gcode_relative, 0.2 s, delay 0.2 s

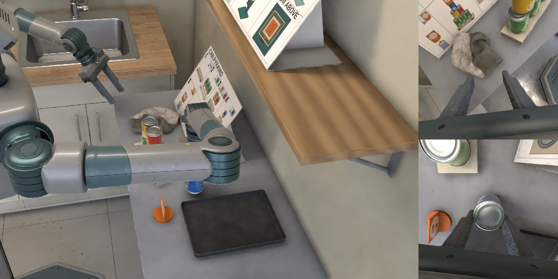R 578 -113 76, -2 -8 -100, 98 -18 -1, 57. L 474 354 150, 44 -28 -86, -74 -65 -17, 60. Base. Camera 7 -1086 1225, 40 64 -65, 87 -49 6

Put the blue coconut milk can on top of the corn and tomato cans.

T1 G91 G1 X-0.4 Y-0.2 Z0.1 A-0.2 B0.1 C0.0 S43.9
